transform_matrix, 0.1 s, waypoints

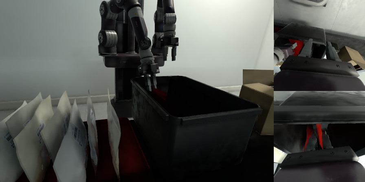R 440 -13 179, 36 8 -93, -20 98 1, 21. L 286 152 309, 19 0 -98, -1 100 0, 47. Camera 1060 -272 394, -91 27 -32, 27 96 3
right matrix: -0.912 -0.204 0.357 0.440 -0.187 0.979 0.080 -0.013 -0.366 0.006 -0.931 0.179; gripper: 0.021
left matrix: -0.981 -0.010 0.195 0.286 -0.010 1.000 0.000 0.152 -0.195 -0.002 -0.981 0.309; gripper: 0.047

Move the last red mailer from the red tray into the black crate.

right matrix: -0.911 -0.204 0.359 0.415 -0.187 0.979 0.081 -0.018 -0.368 0.006 -0.930 0.237
left matrix: -0.981 -0.010 0.195 0.286 -0.010 1.000 0.001 0.153 -0.195 -0.001 -0.981 0.310
